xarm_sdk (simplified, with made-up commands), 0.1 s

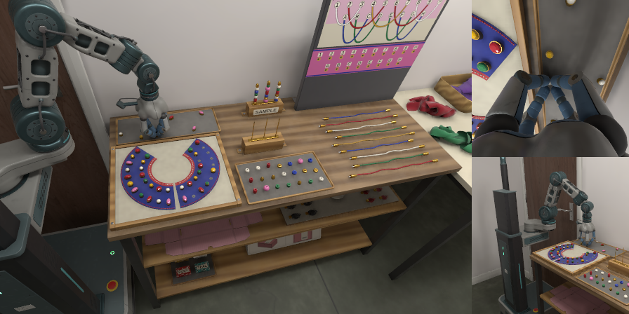R 216 -456 32, 1 0 -100, 69 -72 0, 10, tips 0 -15 157, 14 0 157, 0 15 157, -15 0 157. Base. Camera -612 -480 787, 63 -23 -74, -26 -96 7
arm.set_servo_cartesian([215.9, -456.3, 31.5, 179.7, -0.4, 43.9])
arm.set_gripper_position(55)
arm.move_thumb(0.0, -14.8, 156.7)
arm.move_index(13.8, 0.0, 156.9)
arm.move_middle(0.0, 14.7, 156.7)
arm.move_ring(-14.9, 0.0, 156.9)
base.move(0.0, 0.0, 0.0)

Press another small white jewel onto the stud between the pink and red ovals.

arm.set_servo_cartesian([217.2, -456.8, 27.5, 179.7, -0.3, 43.9])
arm.set_gripper_position(30)
arm.move_thumb(0.0, -12.1, 155.2)
arm.move_index(9.1, 0.0, 154.8)
arm.move_middle(0.0, 10.0, 154.7)
arm.move_ring(-10.3, 0.0, 154.8)
